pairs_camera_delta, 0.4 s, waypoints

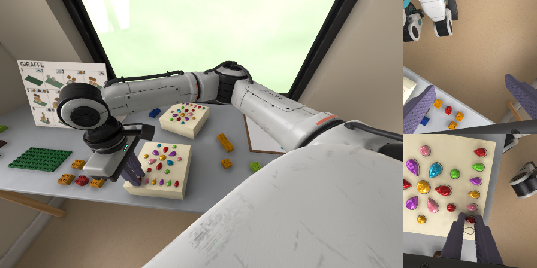R -192 134 407, 0 69 72, -10 72 -69, 18. L -397 144 95, 0 70 72, -80 44 -42, 128. Base. Head -37 46. Camera 467, 0 -70 -72

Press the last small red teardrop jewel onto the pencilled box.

R: position x=+0 y=+4 z=+4 grip=+15 | base forward=+0 left=+0 turn_left=+0.0 | head pan=+0.1 tilt=+0.0
